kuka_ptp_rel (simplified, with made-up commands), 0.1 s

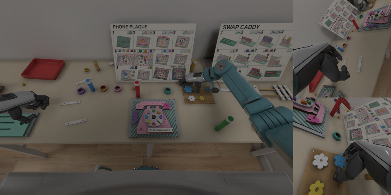R joints 45 24 -31 53 70 -63 -63, 565 -233 791, 1 0 -100, 49 87 0, 29, tips 16 16 107, 16 78 108, 6 43 74. L joints 71 104 -91 128 83 -29 -6, 338 387 953, 0 0 -100, -87 50 -1, 13, tips 17 -27 106, 18 -67 108, 6 -44 74. Torso joints 345. Base. Head 0 57. Camera 125 0 1388, 54 0 -84, 0 -100 0

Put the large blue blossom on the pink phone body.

R: PTP_REL {A1 0.04, A2 -0.07, A3 0.00, A4 -0.20, A5 0.02, A6 0.06, A7 -0.14}
R: GRIP(29.3)
